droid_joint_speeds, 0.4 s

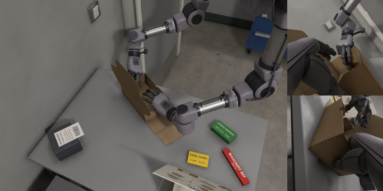R joints 13 -1 70 53 -72 -120, 495 -103 26, 43 24 -87, -18 97 18, 4, tips 14 58 121, 23 74 126, 5 79 124, -12 42 54, -28 40 51. L joints -3 7 84 90 -64 -95, 418 88 75, 29 -61 -74, -31 67 -67, 96, tips 15 11 123, 26 -106 124, 5 -106 125, -16 -107 122, -39 -101 104. Torso joints 691. Base. Camera 582 775 1012, -10 -62 -78, -97 22 -5

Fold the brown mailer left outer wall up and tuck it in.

[0.00, 0.00, 0.00, 0.00, 0.00, 0.00, 0.99, 0.000, 0.000, 0.000, 0.000, 0.000, 0.000, 0.000, 0.000, 0.000, 0.000, 0.000, 0.000, 0.000, 0.000, 0.000, -0.21, 0.35, 0.39, 0.00, 0.15, 0.35, 0.00, 0.000, 0.000, 0.000, 0.000, 0.000, 0.000, 0.000, 0.000, 0.000, 0.000, 0.000, 0.000, 0.000, 0.000, 0.000, 0.000, 0.000, 0.000, 0.000]
